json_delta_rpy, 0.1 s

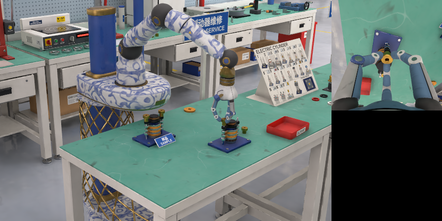R 604 53 130, -1 -1 -100, -97 24 0, 22, tips 0 -18 146, 16 10 146, -17 10 146. Base. Camera 1773 -1375 848, -68 64 -35, 68 73 1

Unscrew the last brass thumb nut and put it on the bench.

{"arm": {"position": {"x": -0.6, "y": 0.4, "z": 0.0}, "rotation": {"roll": 0.0, "pitch": 0.1, "yaw": 2.2}, "grip": 0.05}}
